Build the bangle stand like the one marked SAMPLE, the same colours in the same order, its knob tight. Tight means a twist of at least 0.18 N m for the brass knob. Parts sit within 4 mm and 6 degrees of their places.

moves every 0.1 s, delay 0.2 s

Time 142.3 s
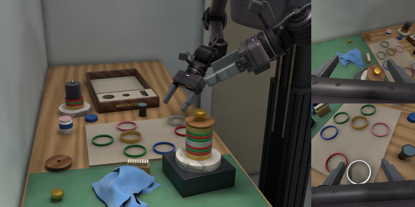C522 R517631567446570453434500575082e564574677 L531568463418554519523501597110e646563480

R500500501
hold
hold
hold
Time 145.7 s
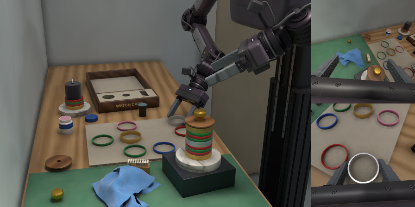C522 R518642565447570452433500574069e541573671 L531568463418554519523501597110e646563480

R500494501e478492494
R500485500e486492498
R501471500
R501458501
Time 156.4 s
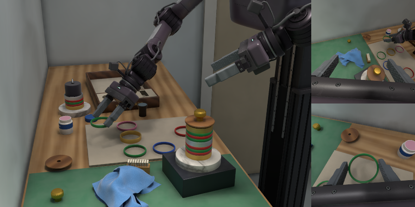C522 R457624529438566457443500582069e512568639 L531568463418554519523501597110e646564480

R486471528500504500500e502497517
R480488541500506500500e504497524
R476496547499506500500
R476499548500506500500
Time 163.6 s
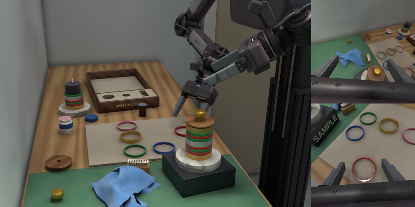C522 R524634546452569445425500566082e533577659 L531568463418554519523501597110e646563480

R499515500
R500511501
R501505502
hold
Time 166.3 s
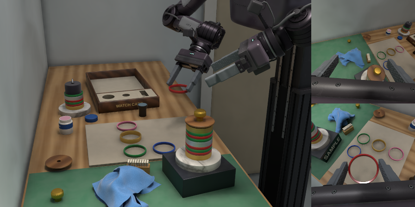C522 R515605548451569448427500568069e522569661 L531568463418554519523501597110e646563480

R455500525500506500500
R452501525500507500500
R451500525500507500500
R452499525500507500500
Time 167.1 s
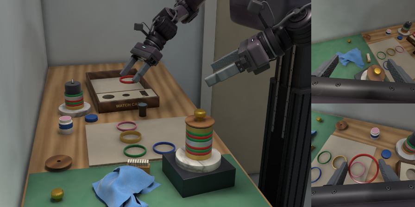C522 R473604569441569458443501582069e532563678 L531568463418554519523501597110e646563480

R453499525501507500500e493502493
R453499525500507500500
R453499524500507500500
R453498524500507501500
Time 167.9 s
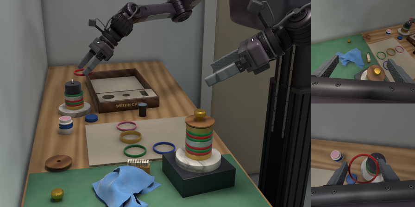C522 R430605590434569471461500592069e524562673 L531568463418554519523501597110e646564480

R496508504500501501500
hold
hold
hold
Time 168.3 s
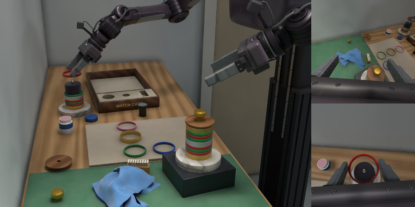C522 R421608595433569474464500593069e522562671 L531568463418554519523501597110e646564480

R501507500
R500513500
R501516500
R501516500
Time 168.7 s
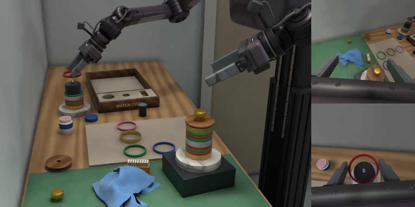C522 R421609595432569474464500593069e522562670 L531568463418554519523501597110e646564480

R501516500
R501516501
R501516501
R501515501e502507493
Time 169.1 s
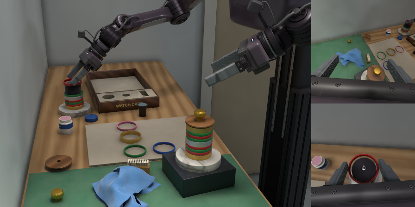C522 R421617595432569474464500593069e523564669 L531568463418554519523501597110e646564480

R501512501
R501509501500500500513
hold
hold
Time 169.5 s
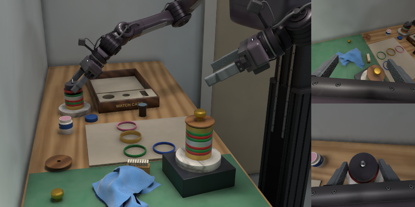C522 R421623595432569474464500593069e524566668 L531568463418554519523501597110e646563480

hold
hold
R501500501
hold
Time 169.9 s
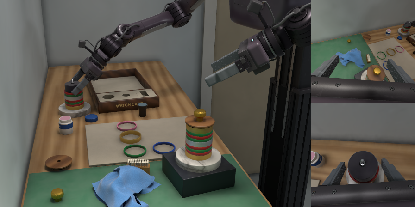C522 R421625595432569474464500593082e524566667 L531568463418554519523501597110e646563480

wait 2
R507494502
R515487504
R526480504
R536477498500499500500
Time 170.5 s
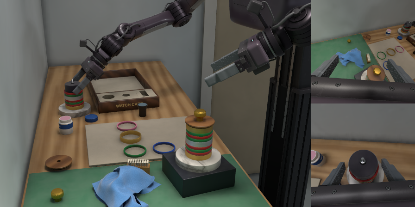C522 R423623595432569474464500593082e524566668 L531568463418554519523501597110e646563480

R538483481500497500500
R534493464499495500500
R530501454499494500500
R528502452500494501500e499517481
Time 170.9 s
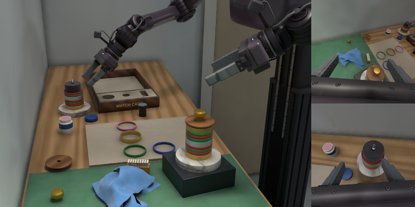C522 R438615590433569472461500592082e528562676 L531567464418554519523501597110e646563480

R528503453500494501500e499517479
R529502454499494501500e497514478
R529502454499494501500e496513477
R529503454500494501500
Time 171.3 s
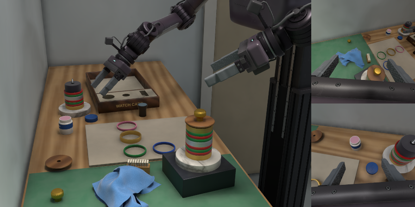C522 R450617569435568466453500588082e528569669 L531568463418554519523501597110e646563480

R528503454500494500500
R527502453499494500500
R528503454499494501500
R528505455499494501500
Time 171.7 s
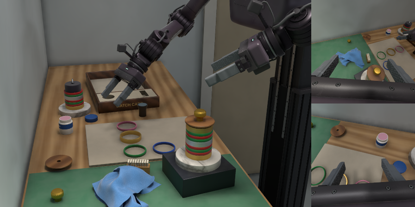C522 R463618548438568460445500584082e526574658 L531568463418554519523501597110e646564480

R528509456499494500500e497508466
R527514457499494500500e500508465
R526521459500494501500e501506465
R522524465500494501500
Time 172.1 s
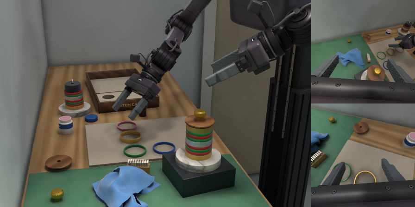C522 R476622528442567454438500578082e523577644 L531568463418554519523501597110e646563480

R516520475499496500500
R510513485499497500500
R506506494
R502502500
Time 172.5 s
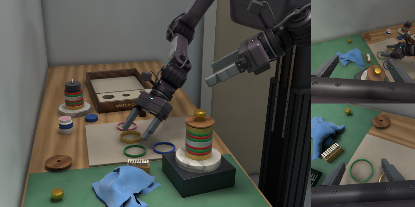C522 R484631513445566450433500574082e524579631 L531568463418554519523501597110e646563480

hold
hold
R499505500
R497512498
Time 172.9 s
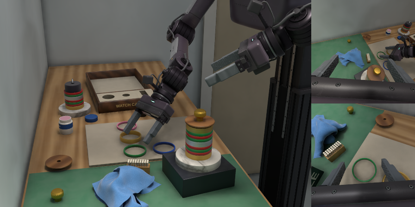C522 R485632512445566449432500573082e524579629 L531568463418554519523501597110e646563480

R497516498
R497516499
R499514500
R500511501
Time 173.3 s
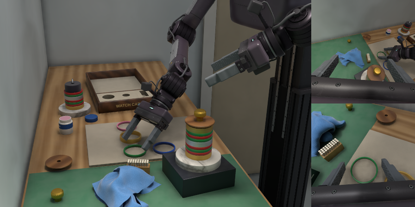C522 R484638511445566449432500573082e525580627 L531568463418554519523501597110e646563480

hold
R501501502
hold
R500499501500500500483
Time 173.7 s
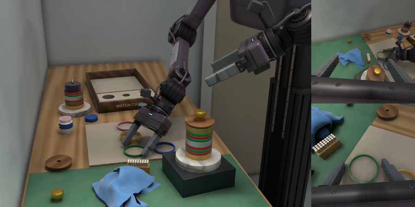C522 R483642511445566449432500573082e526580625 L531568463418554519523501597110e646563480

R500499501
hold
hold
hold
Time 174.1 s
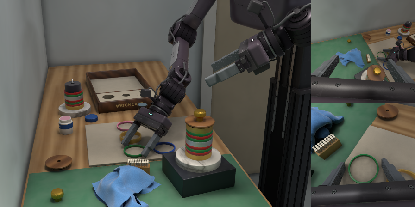C522 R483642511445566449432500573082e526580625 L531568463418554519523501597110e646563480

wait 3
R501499501500500500496
hold
hold
R500490501
R500480501
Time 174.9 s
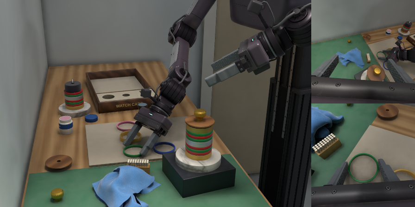C522 R483642511445566449432500573068e526580625 L531568463418554519523501597110e646563480

R500466502e496498507
R501454501e496498508
R500448501e495497505
R499447502e495497504
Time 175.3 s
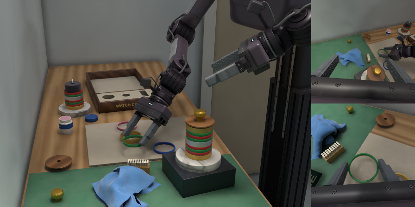C522 R483631511445566449432500573068e524579628 L531568463418554519523501597110e646563480

R495450509500502500500e498498505
R488457518500503500500e501500509
R479473530500504500500e503501518
R471490541500506500500e506502525
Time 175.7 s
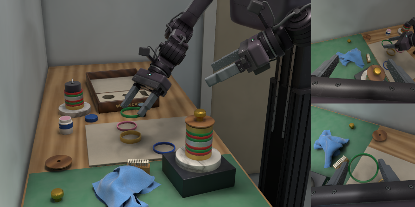C522 R482609514445566450433500574068e523578631 L531568463418554519523501597110e646563480

R468498545499506500500e508501527
R468499545500506500500e508500526
R469500545500507500500e508500523
R469500545500507501500e508499521
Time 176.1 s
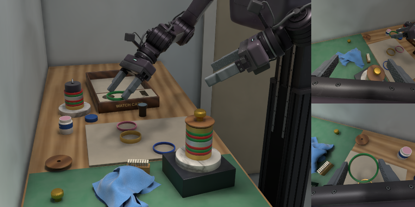C522 R469604531441566454439501579068e525579641 L531568463418554519523501597110e646563480

R469500545500506501500
R469499546500506500500
R468499546500506500500
R468499545500507500500e504497513
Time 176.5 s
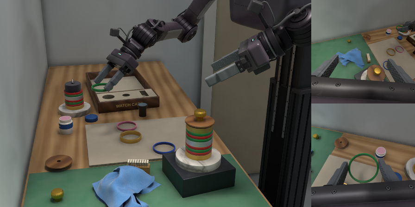C522 R454604550436566460447500585068e529578652 L531568463418554519523501597110e646563480

R469500545500507500500e504498510
R469500545500506500500
R469499545500506500500
R469499546500506500500
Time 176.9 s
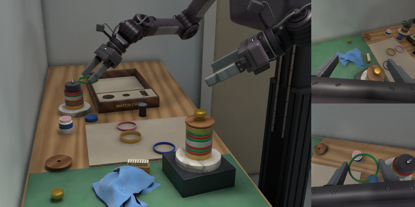C522 R440605570433566467456500590068e531577659 L531568463418554519523501597110e646564480

R470500545500506500500e497494507
R472501541500506500500e497496504
R482506527500504500500e498497502
R491510514
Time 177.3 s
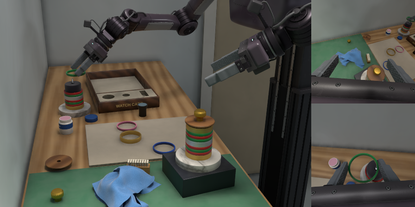C522 R425605589430566473464500593068e530573663 L531568463418554519523501597110e646564480

R498508506501501501500
hold
R501499500
hold
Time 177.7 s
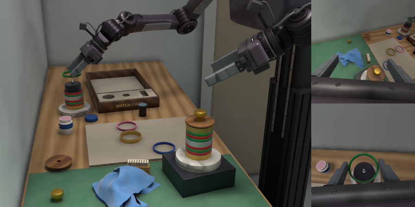C522 R421608595429566475467500594068e530572665 L531568463418554519523501597110e646563480

R501500500
R502507501
R502514501
R502517501499500500500
R502518501
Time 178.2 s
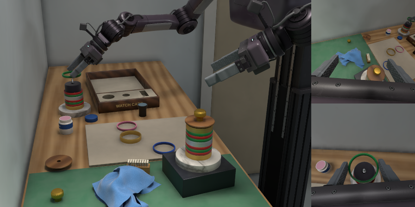C522 R422609595429566475467499594068e530572665 L531568463418554519523501597110e646563480

R501518501
R501517501
R500514501
R501510500500500500514
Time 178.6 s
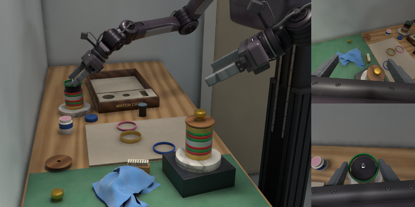C522 R422618595429566475466500594068e531573665 L531568463418554519523501597110e646563480

R501504501
hold
hold
hold
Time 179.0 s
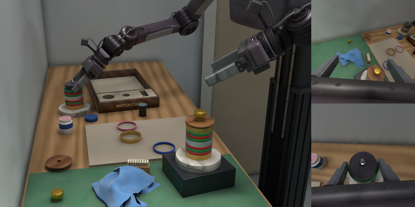C522 R422623595429566475467500594069e531574664 L531568463418554519523501597110e646563480

hold
R507494503
R513487504e508500507
R518475505e510499511
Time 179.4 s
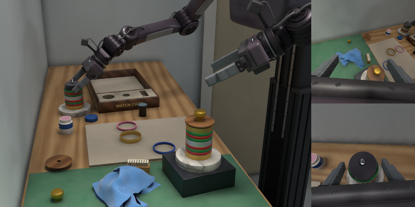C522 R422622595429566475467500594082e531574664 L531568463418554519523501597110e646563480

R521466501e508497512
R526474485500497500500e505500505
R531489467500495500500e503504496
R533497459500494499500e502506491
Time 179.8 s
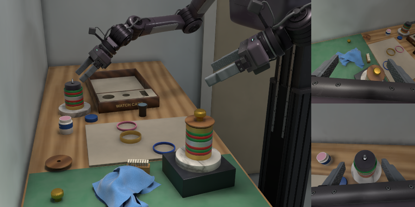C522 R430611596429566474466500594082e535573669 L531568463418554519523501597110e646564480

R534499457500494499500e501507490
R534499458500494500500e500507490
R535499458500493500500e499507489
R535499459500493500500e497506487
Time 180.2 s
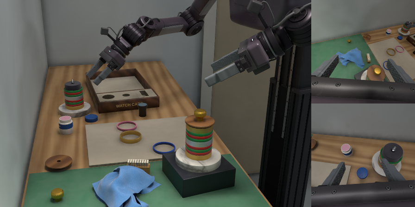C522 R445610577433567468458500591082e537575667 L531568463418554519523501597110e646563480

R534500459500494500500e495506485
R534500459500494500500e493505484
R534499458500494500500e491504482
R535499458500494500500e490504479
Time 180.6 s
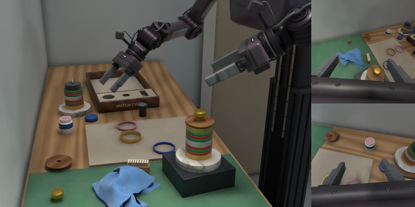C522 R460610559436567462449500586082e536577662 L531568463418554519523501597110e646563480

R534502460500494500500
R530514465500494500500
R524527473499495500500
R514539485
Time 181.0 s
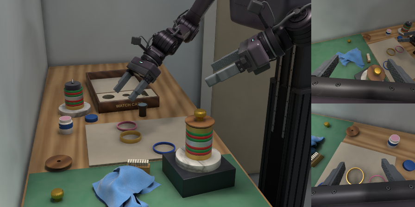C522 R476611540440567457441500581082e531579653 L531568463418554519523501597110e646563480

R504544497e504505491
R501535501
R502523502
R501510502
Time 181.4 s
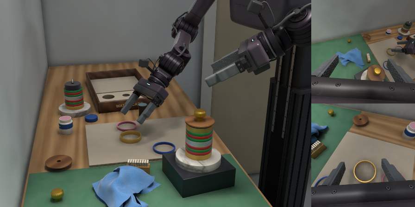C522 R480628534441567455439500579082e530580648 L531568463418554519523501597110e646563480

R500502501
hold
hold
hold
hold
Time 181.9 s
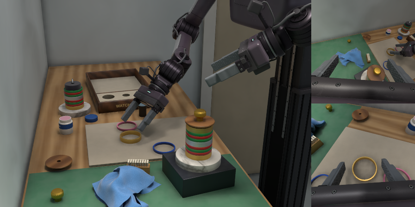C522 R480632534441567454439500579082e530580647 L531568463418554519523501597110e646563480

R499506500
R497512499
R496515498
R497517499
R499515500
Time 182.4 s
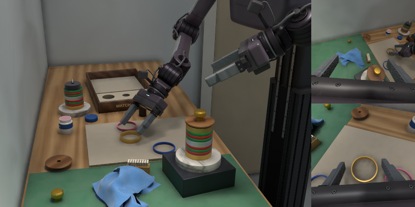C522 R479636534441567454439500579082e531581646 L531568463418554519523501597110e646563480

R500511501
R500506502
hold
hold
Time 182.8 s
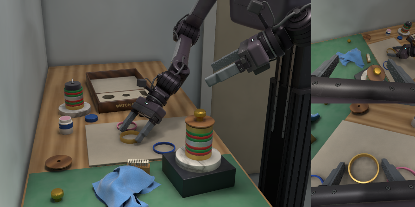C522 R479642533441567454439500579082e531582643 L531568463418554519523501597110e646563480

R501499501500500500483
hold
hold
hold
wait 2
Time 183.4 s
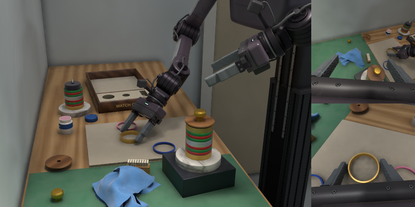C522 R479642533441567454439500579070e531582643 L531568463418554519523501597110e646563480

hold
R500499501500500500494
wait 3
R501492501
R501482501
R500468501
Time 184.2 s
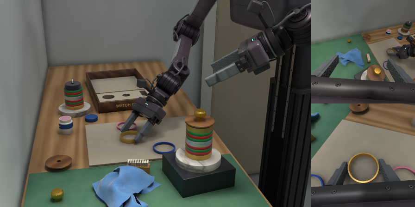C522 R479642533441567454439500579069e531582643 L531568463418554519523501597110e646563480

R500457502e497497507
R501451501e498498506
R500449502
R497450505
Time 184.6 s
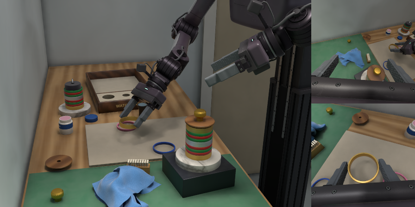C522 R479627533441567455439500579069e530580646 L531568463418554519523501597110e646563480

R492454510500501500500
R481469522500504500500e510504505
R471485533500506500500
R467495538500506500500
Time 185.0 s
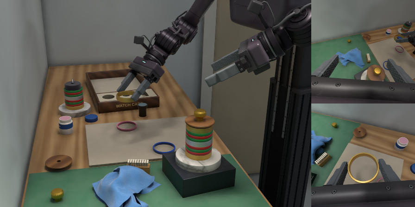C522 R476606536441567455440500580069e529579649 L531568463418554519523501597110e646563480

R465498540500506500500
R465500540500506500500
R466500540500506500500e507500507
R466499539500506501500e506501505 L501499501
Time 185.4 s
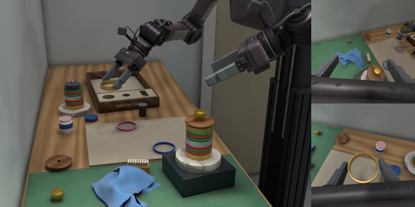C522 R460604553437567461448500585069e535581654 L531568463418554519523501597110e646564480

R466499539500506501500
R466499540500506500500
R466498540500506500500
R466499539500506500500e495497501
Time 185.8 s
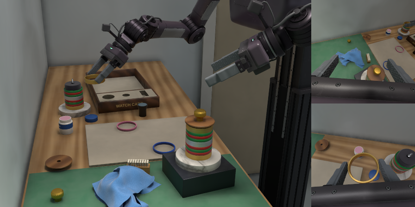C522 R445604570433567467455500589069e537581657 L531568463418554519523501597110e646564480

R466499539500507500500e494497500
R468500538500506500500e492495501
R470501535500506500500e491495502
R480505523e494496501
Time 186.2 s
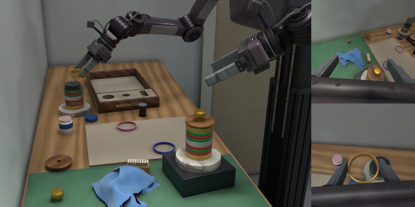C522 R429605587431567474464500593069e535579658 L531568463418554519523501597110e646563480

R492510511e498498501
R498506505500501501500
hold
R502499500
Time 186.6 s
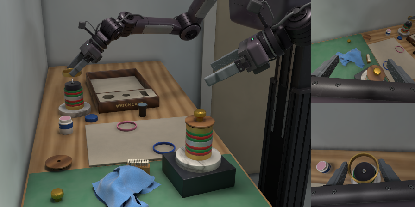C522 R421608595430567476468500595069e533577659 L531568463418554519523501597110e646563480

hold
hold
hold
R501505500
R501512500
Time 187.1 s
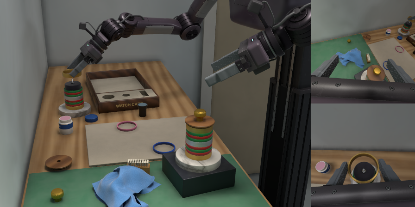C522 R421608595429567477469500595069e533577659 L531568463418554519523501597110e646563480

R501515501
R501515501
R502516501
R501515501
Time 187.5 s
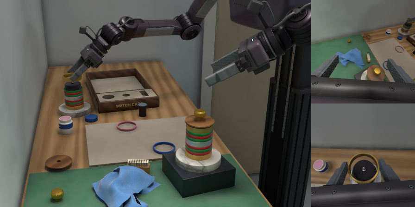C522 R421612595429567477469500595069e533577659 L531568463418554519523501597110e646563480

R501511501
R501507501500500500512
R501504500
hold
